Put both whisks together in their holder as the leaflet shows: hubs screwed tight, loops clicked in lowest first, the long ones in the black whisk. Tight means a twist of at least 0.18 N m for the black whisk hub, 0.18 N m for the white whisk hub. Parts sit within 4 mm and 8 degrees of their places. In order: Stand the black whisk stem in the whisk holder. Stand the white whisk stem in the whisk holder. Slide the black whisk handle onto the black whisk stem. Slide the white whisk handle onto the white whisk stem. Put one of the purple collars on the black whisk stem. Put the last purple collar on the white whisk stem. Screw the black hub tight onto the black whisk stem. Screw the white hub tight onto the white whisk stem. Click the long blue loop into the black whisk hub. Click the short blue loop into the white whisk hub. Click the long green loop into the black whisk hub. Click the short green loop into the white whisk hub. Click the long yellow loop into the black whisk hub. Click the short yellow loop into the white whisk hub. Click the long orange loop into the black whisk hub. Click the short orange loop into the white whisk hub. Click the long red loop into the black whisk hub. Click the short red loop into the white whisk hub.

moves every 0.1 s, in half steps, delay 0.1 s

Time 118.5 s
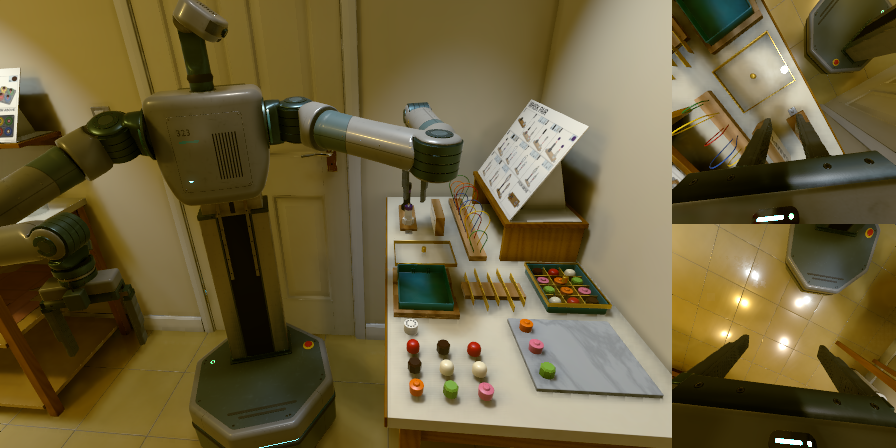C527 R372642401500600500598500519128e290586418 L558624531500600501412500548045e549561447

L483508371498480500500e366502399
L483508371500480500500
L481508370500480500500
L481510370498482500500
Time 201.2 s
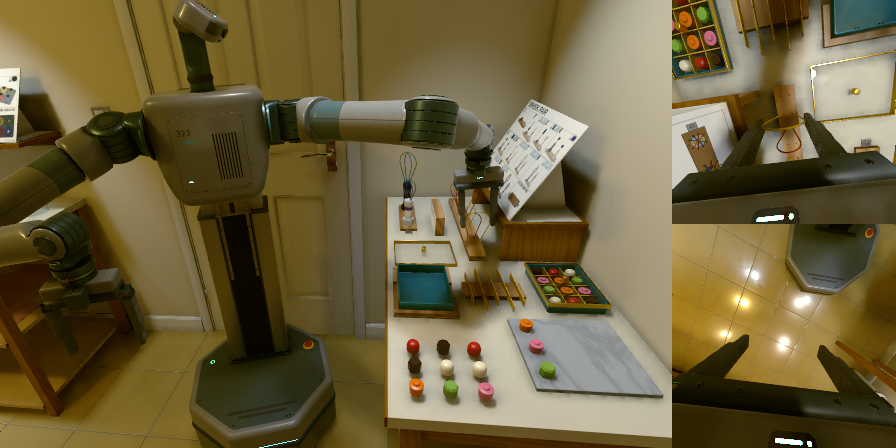C527 R372642401500600500598500519128e290586418 L601636506509600499401509512073e546542444

L498404498
L496374502
L491366515
L484370531498500500500
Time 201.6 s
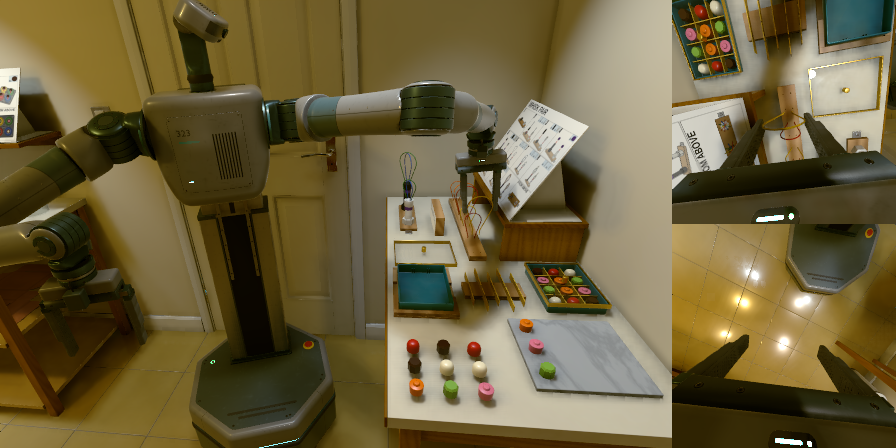C527 R372642401500600500598500519128e290586418 L601620506510600499401510512073e544535443

L470390560e504428528
L454412587
L445430609498500502500
L440438614496500502500
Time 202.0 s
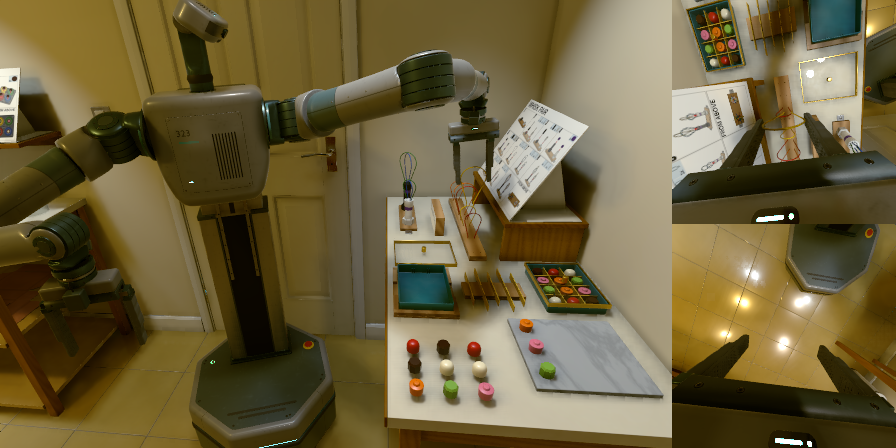C527 R372642401500600500598500519128e290586418 L596602516510599498401510512073e544522447

L440440614
L438442614498500502500
L440442614
L440442614498500502500
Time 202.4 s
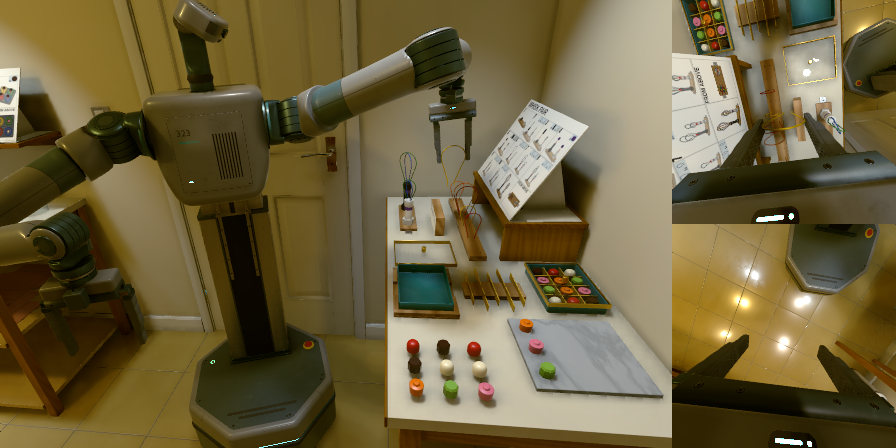C527 R372642401500600500598500519128e290586418 L586591536509599495401510512073e551514459

L440442616
L438444616498500502500
L438446616498502502500
L438450616
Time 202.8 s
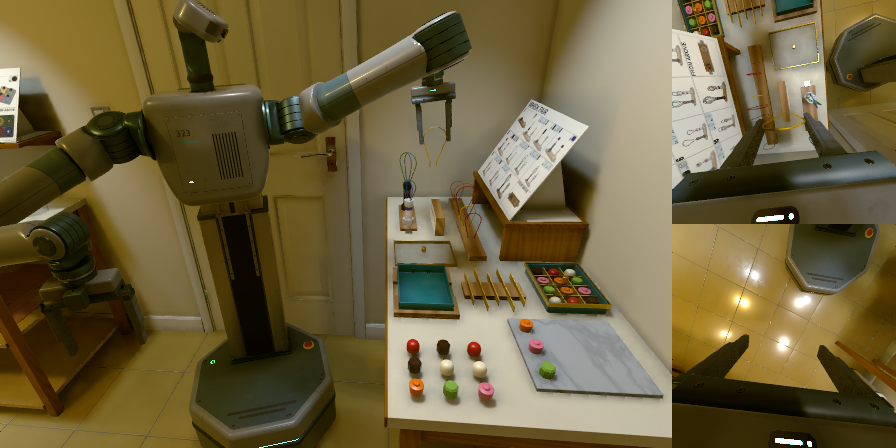C527 R372642401500600500598500519128e290586418 L575581556509599494401510512073e557507475

L438462620498502500500
L438474618498500500500
L445490605498500502500
L456498581
